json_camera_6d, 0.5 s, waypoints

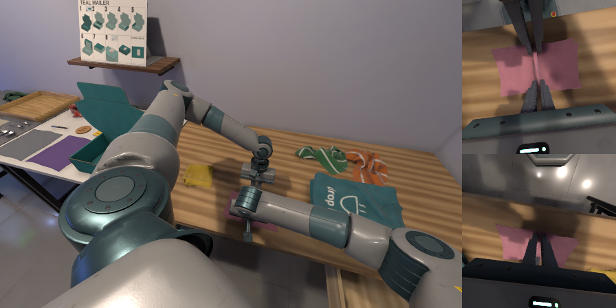R 73 258 721, 8 50 86, -97 -17 19, 11. L 99 198 789, -6 86 51, -97 -18 19, 9. Base. Head 52 42. Camera 1494, 0 -74 -67
{"right": {"position": [0.073, 0.258, 0.721], "rotation": [-0.241, 0.850, -0.468, -0.967, -0.169, 0.191], "gripper": 0.011}, "left": {"position": [0.099, 0.198, 0.789], "rotation": [-0.255, 0.479, -0.840, -0.965, -0.178, 0.191], "gripper": 0.009}, "base": [0.000, 0.000, 0.000], "head": [0.907, 0.734]}

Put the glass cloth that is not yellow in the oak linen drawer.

{"right": {"position": [0.076, 0.261, 0.721], "rotation": [-0.246, 0.844, -0.476, -0.966, -0.172, 0.193], "gripper": 0.006}, "left": {"position": [0.101, 0.200, 0.789], "rotation": [-0.256, 0.477, -0.841, -0.965, -0.176, 0.194], "gripper": 0.004}, "base": [0.000, 0.000, 0.000], "head": [0.906, 0.734]}
